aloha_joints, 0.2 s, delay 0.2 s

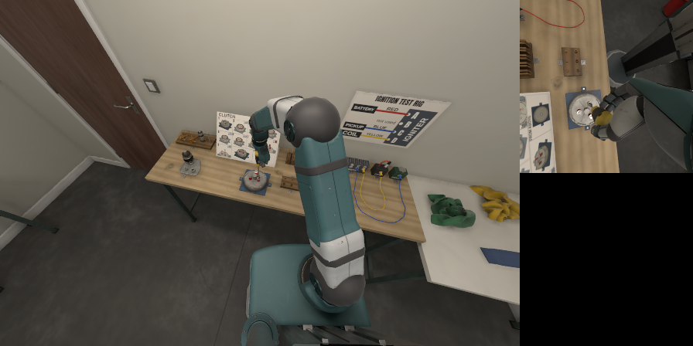R joints -21 37 94 49 171, 587 188 277, 52 29 -80, -70 -39 -60, 37, tips 15 19 124, 24 70 125, 7 72 126. Torso joints 833. Base. Head 1 54. Camera 13 174 925, 59 1 -81, 2 -100 0
[-0.360, 0.641, 1.645, 0.863, 2.988, 0.38, 0.015, 0.019, 0.124, 0.024, 0.070, 0.125, 0.007, 0.072, 0.126, 0.833, 0.000, 0.000, 0.000, 0.017, 0.943]

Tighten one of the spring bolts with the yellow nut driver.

[-0.361, 0.639, 1.650, 0.852, 2.988, 0.71, 0.015, 0.003, 0.124, 0.024, 0.089, 0.126, 0.006, 0.088, 0.126, 0.833, 0.000, 0.000, 0.000, 0.015, 0.941]
